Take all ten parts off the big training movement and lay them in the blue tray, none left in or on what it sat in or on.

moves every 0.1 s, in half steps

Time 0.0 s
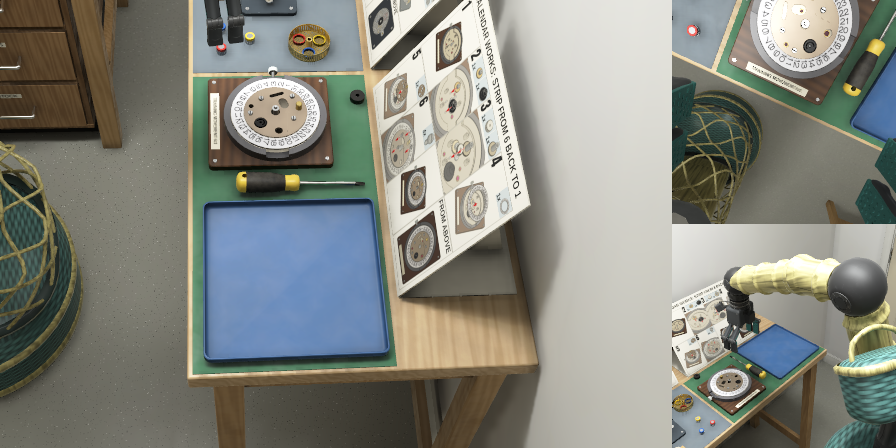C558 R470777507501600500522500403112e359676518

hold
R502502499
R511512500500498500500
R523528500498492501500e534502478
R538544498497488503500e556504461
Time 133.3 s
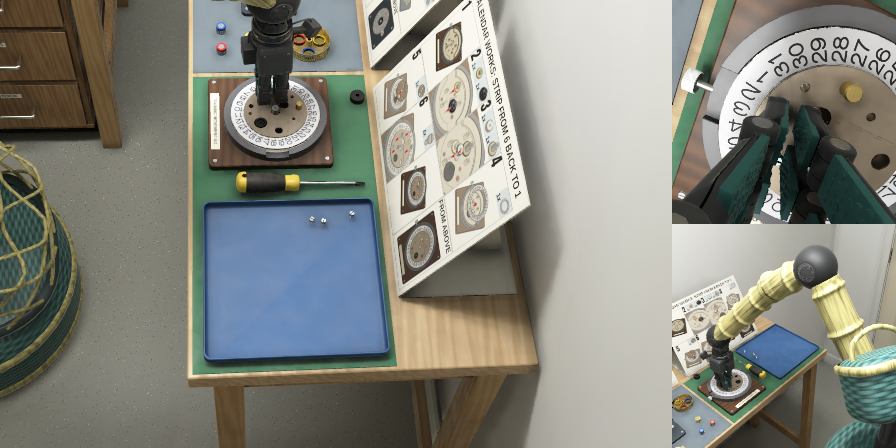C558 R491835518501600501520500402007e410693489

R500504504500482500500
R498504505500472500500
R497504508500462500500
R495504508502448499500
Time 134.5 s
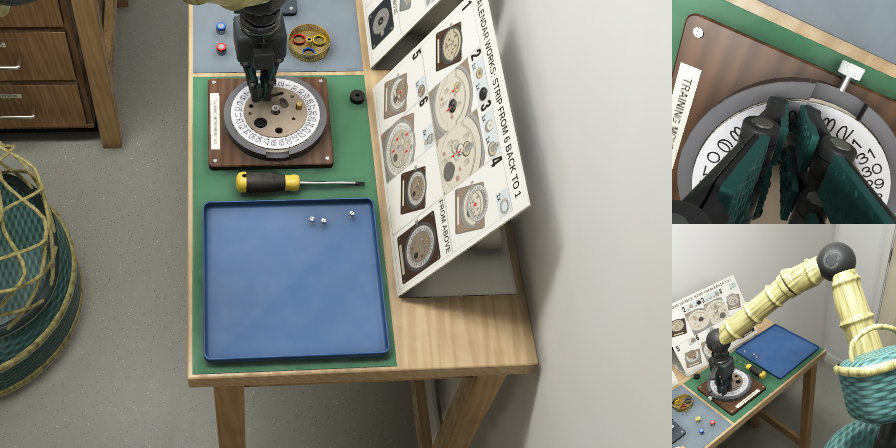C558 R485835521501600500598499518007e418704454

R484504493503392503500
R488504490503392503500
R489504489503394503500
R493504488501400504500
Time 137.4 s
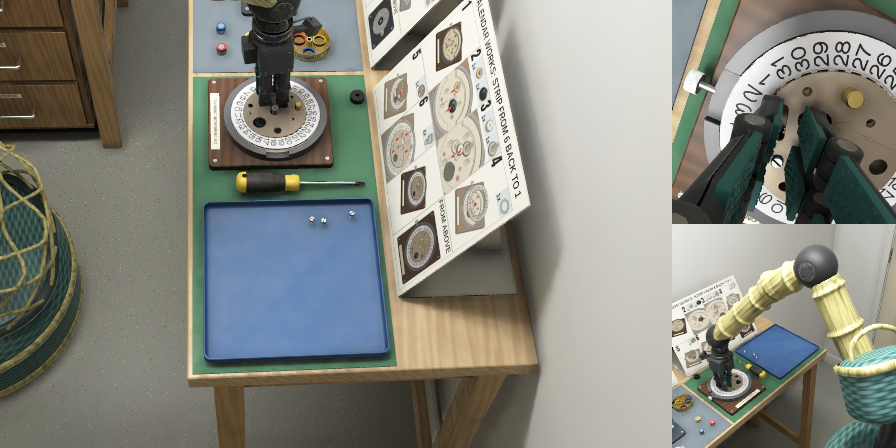C558 R491835518501600501522500402014e410693489

R494504507500456500500
R492504512500414500500
R488504513501396502500
R485504512503392501500
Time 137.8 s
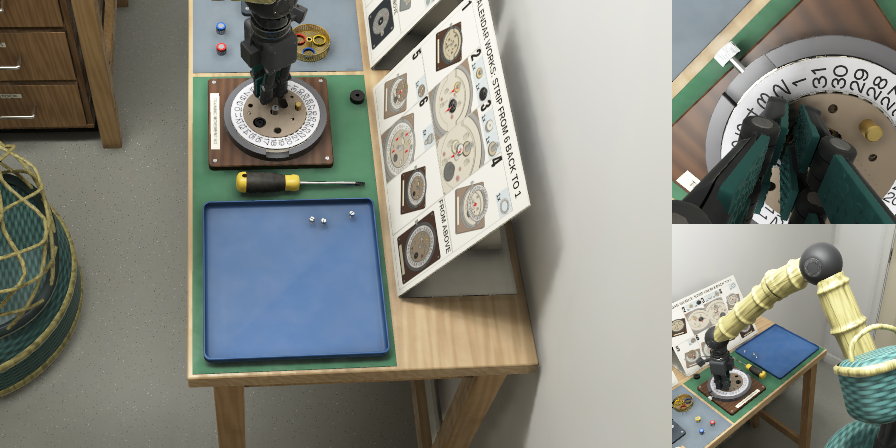C558 R490835520502600500558499419007e413695479

R484504508503392503500
R483504506503392503500e525538398
R482504503503394503500e523542399
R482504498503392503500e523546403
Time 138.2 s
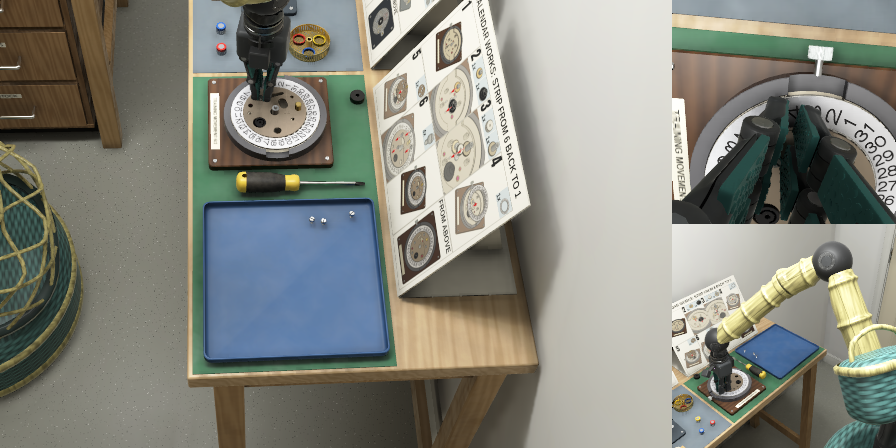C558 R486835522501600500600499496007e417702460

R483504496503392503500e522548408
R484504493503392503500e522552412
R488504490503392501500e520554417
R489504487503392501500e517556423
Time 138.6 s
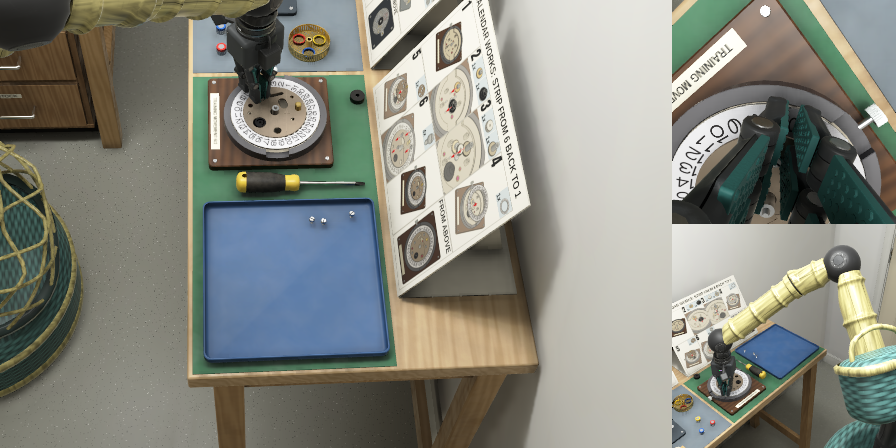C558 R483835520500600500572500570007e421711442

R492504486503392501500e516556430
R496504484501392502500e515556434
R501504485501392502500
R503504486501396502500
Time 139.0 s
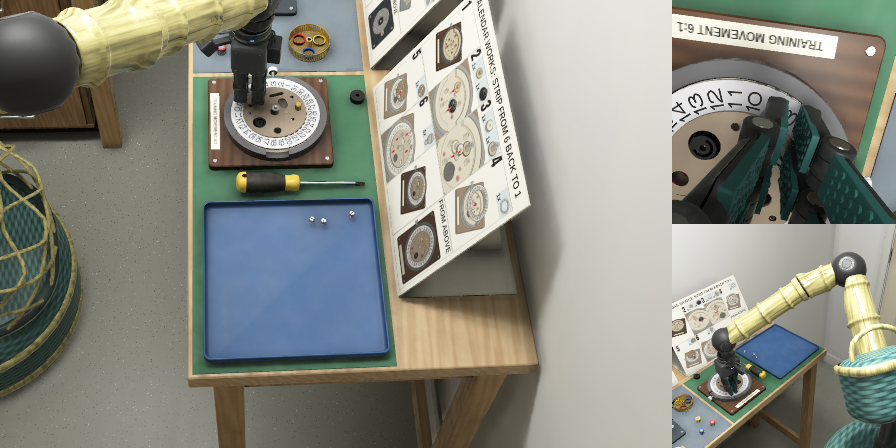C558 R482835517499600500500500600007e423722429

R505504490503422501500
R504504494503454501510
R504502499500478500506
R501502504500498500500
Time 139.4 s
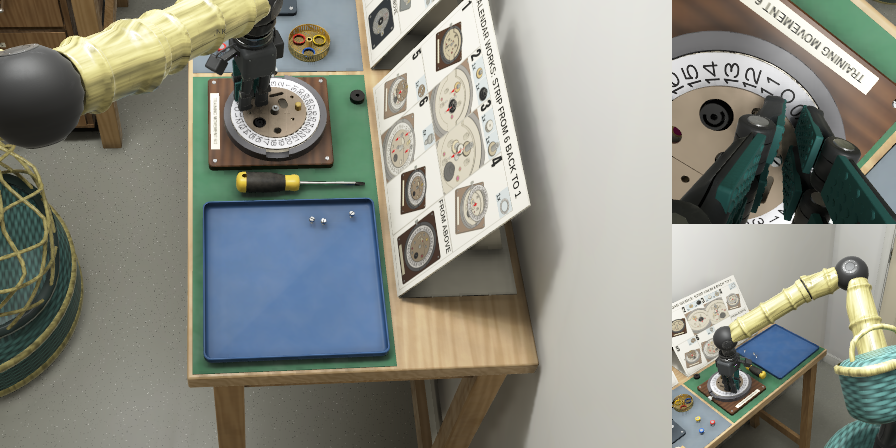C558 R482835515498600500462500593011e424727424

R501498508500536500500e498490511
R498494511500572500503e493472526
R499494513498590501500e491460538
R500496517498596501500e490456547
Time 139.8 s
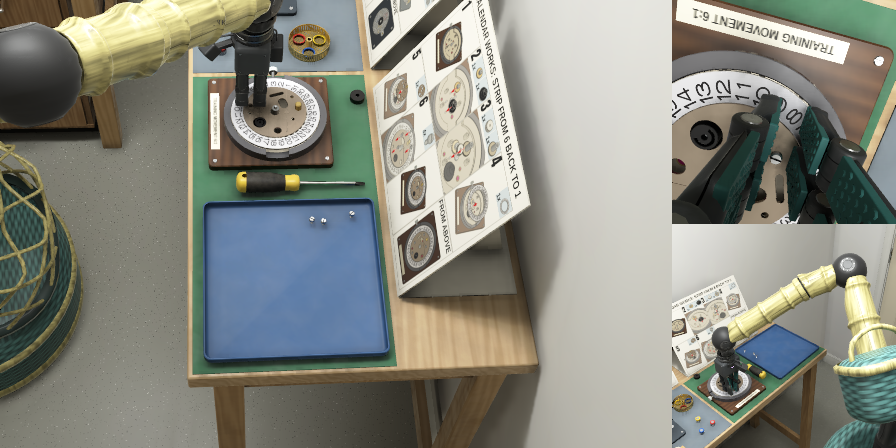C558 R482834517498600500507500600017e423721430

R504498516499596498500e489456549
R507500512499596498500e488456552
R509498512500598500500e488456558
R511498511498598501500e488458563
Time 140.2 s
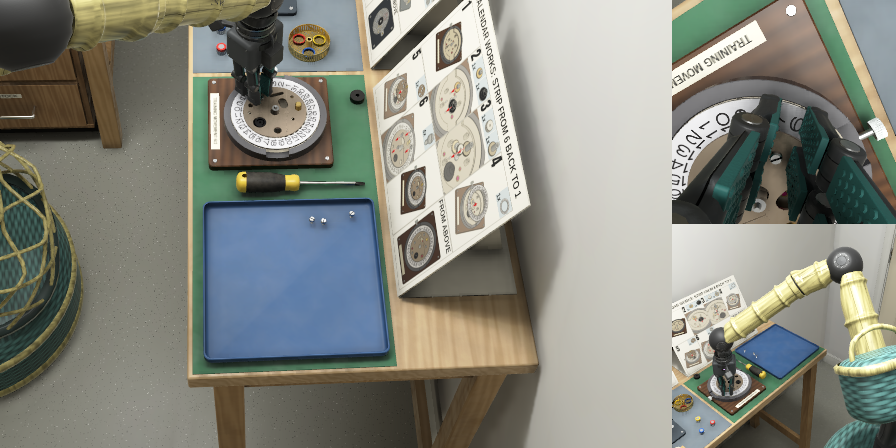C558 R483834520499600501573500568017e421712441

R512498508498596501500
R513500506500596500500
R513500501499598498500
R515498499497598499500
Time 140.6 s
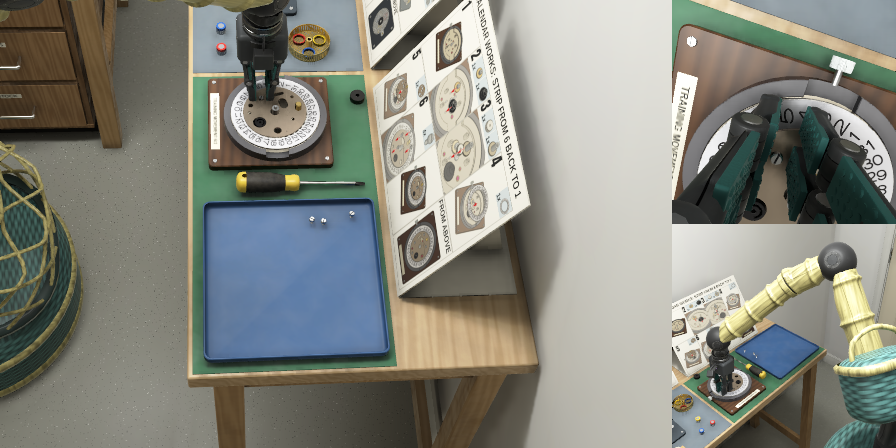C558 R486834521500600502600500499017e417703457

R515498499498596501500
R513500495500596500500
R512502491499596498500
R509504490497596499500e484480577
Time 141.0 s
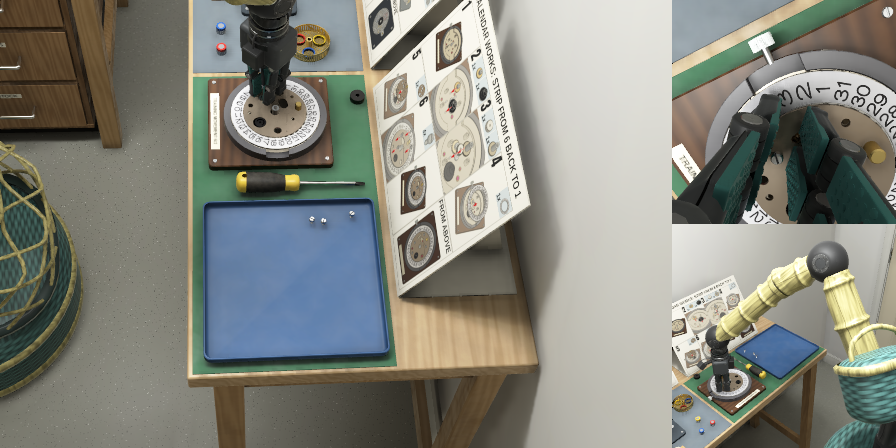C558 R489834520501600502573500432017e413696474

R507504491498598501500
R506504489500590500483
R503504490500554500500
hold
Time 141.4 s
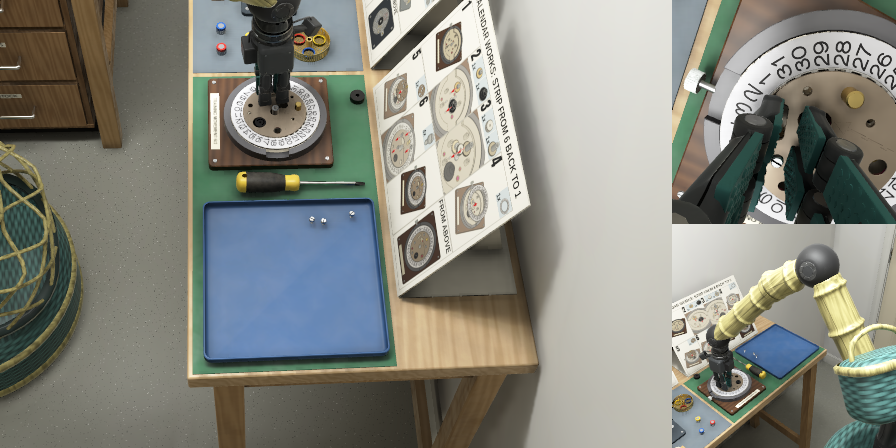C558 R491835518501600501520500402008e410694487

hold
hold
hold
hold
